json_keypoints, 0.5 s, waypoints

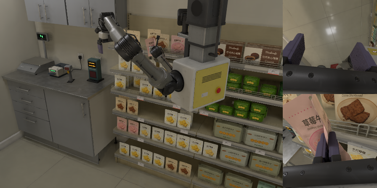R 636 -126 745, 85 -52 -10, -53 -85 0, 3. L 309 442 906, 0 0 -100, 0 -100 0, 94. Base. Camera -1048 1117 1342, 75 -50 -43, -55 -83 -1
{"right": {"points": [534.3, -63.4, 757.7, 642.0, -116.3, 745.4, 629.7, -136.1, 745.4]}, "left": {"points": [309.1, 441.9, 1026.3, 309.2, 385.0, 906.3, 309.1, 499.0, 906.3]}, "base": [0.0, 0.0, 0.000]}

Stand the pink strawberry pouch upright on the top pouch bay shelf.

{"right": {"points": [621.3, -62.0, 820.9, 728.3, -115.9, 808.9, 717.8, -132.9, 808.9]}, "left": {"points": [309.0, 442.0, 1026.4, 309.2, 385.0, 906.4, 309.1, 499.0, 906.4]}, "base": [0.1, 0.0, 0.000]}
